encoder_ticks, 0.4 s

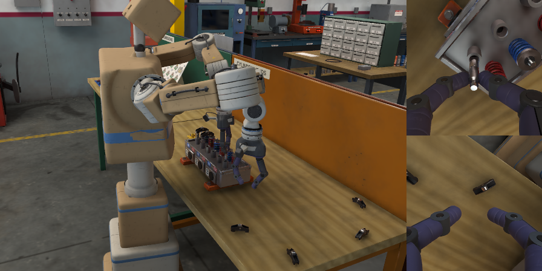R joints 126 58 -121 132 -78 14 30, 291 -351 202, 0 0 -100, -65 76 0, 28, tips 0 -22 146, 0 22 146. L joints 107 -11 -105 92 -68 10 69, 334 -18 164, 8 -6 -99, 57 82 0, 7, tips 0 12 146, 0 -12 146. Torso joints 595. Base. Camera -116 -1287 750, 25 90 -37, 97 -26 3
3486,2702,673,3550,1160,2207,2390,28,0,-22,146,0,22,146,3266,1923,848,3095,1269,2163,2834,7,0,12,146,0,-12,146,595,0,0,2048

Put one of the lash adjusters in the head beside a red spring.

3485,2702,673,3550,1160,2207,2390,27,0,-23,146,0,22,147,3252,1922,838,3092,1276,2150,2830,0,0,4,143,0,1,141,595,0,0,2048
